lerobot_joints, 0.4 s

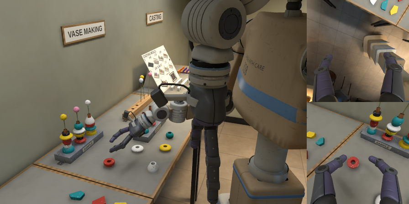R joints 11 -1 -18 85 12 -41 91, 555 -174 86, 81 8 -58, 11 -99 1, 56, tips 0 -36 146, 0 36 147. L joints -16 146 18 119 -51 41 -118, 324 369 370, 0 0 -100, 0 -100 0, 126, tips 0 75 146, 0 -74 147. Torso joints 613. Base. Camera 418 744 640, -3 -93 -38, -100 3 -1
{"right_j1.pos": 10.9, "right_j2.pos": -1.2, "right_j3.pos": -18.3, "right_j4.pos": 84.7, "right_j5.pos": 11.6, "right_j6.pos": -40.5, "right_j7.pos": 91.1, "right_grip.pos": 44, "right_thumb_x.pos": 0.0, "right_thumb_y.pos": -36.5, "right_thumb_z.pos": 145.8, "right_index_x.pos": 0.0, "right_index_y.pos": 35.7, "right_index_z.pos": 146.6, "left_j1.pos": -16.1, "left_j2.pos": 146.5, "left_j3.pos": 18.2, "left_j4.pos": 118.9, "left_j5.pos": -51.1, "left_j6.pos": 40.5, "left_j7.pos": -118.1, "left_grip.pos": 100, "left_thumb_x.pos": 0.0, "left_thumb_y.pos": 74.6, "left_thumb_z.pos": 146.0, "left_index_x.pos": 0.0, "left_index_y.pos": -74.1, "left_index_z.pos": 146.5, "t1.pos": 613.1, "forward.pos": 0.0, "left.pos": 0.0, "turn_left.pos": 0.0}

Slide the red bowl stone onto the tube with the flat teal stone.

{"right_j1.pos": 14.9, "right_j2.pos": -3.7, "right_j3.pos": -18.3, "right_j4.pos": 71.1, "right_j5.pos": 10.5, "right_j6.pos": -31.4, "right_j7.pos": 92.2, "right_grip.pos": 44, "right_thumb_x.pos": 0.0, "right_thumb_y.pos": -36.8, "right_thumb_z.pos": 145.9, "right_index_x.pos": 0.0, "right_index_y.pos": 35.8, "right_index_z.pos": 146.6, "left_j1.pos": -16.0, "left_j2.pos": 146.4, "left_j3.pos": 18.2, "left_j4.pos": 119.0, "left_j5.pos": -51.2, "left_j6.pos": 40.6, "left_j7.pos": -118.0, "left_grip.pos": 100, "left_thumb_x.pos": 0.0, "left_thumb_y.pos": 74.6, "left_thumb_z.pos": 146.0, "left_index_x.pos": 0.0, "left_index_y.pos": -74.1, "left_index_z.pos": 146.5, "t1.pos": 613.2, "forward.pos": 0.0, "left.pos": 0.2, "turn_left.pos": 0.0}
